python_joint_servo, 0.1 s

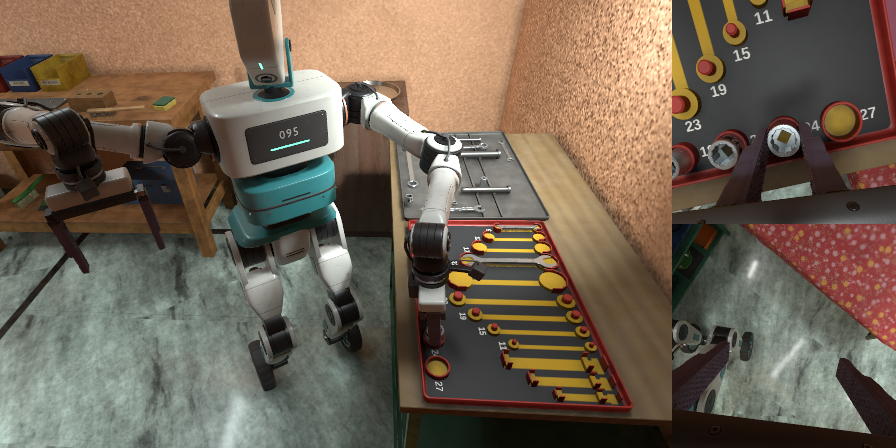R joints 19 113 5 116 -59 101 -153, 299 -411 258, 0 0 -100, 0 -100 0, 128. L joints 84 13 -84 57 -105 92 98, 604 125 39, 7 11 -99, 82 -58 0, 36. Torso joints 342. Base. Camera 1028 -267 787, -72 30 -63, 43 90 -5
right.servo_j([0.331, 1.967, 0.088, 2.028, -1.031, 1.770, -2.678])
right.gripper.move(0.128)
left.servo_j([1.466, 0.226, -1.472, 0.998, -1.826, 1.598, 1.718])
left.gripper.move(0.036)
torso.move(0.342)
base.move(0.000, 0.000, 0.000)

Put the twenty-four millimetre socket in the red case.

right.servo_j([0.330, 1.967, 0.089, 2.028, -1.031, 1.769, -2.678])
left.servo_j([1.464, 0.225, -1.472, 0.995, -1.827, 1.596, 1.716])
left.gripper.move(0.051)
